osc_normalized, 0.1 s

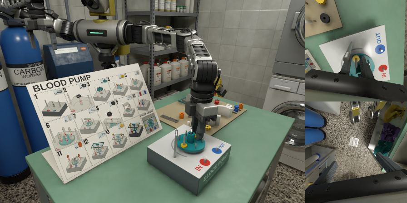R 295 -172 314, 0 0 -100, 0 100 0, 110. L 475 568 96, 0 0 -100, 83 55 0, 25. Base. Camera 1026 580 440, -88 -26 -40, -29 96 1

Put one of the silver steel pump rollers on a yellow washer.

[0.000, 0.000, 0.000, 0.000, 0.000, 0.000, -1.00, 0.000, 0.000, 0.064, 0.000, 0.000, 0.000, 0.41, 0.000, 0.000, 0.000]
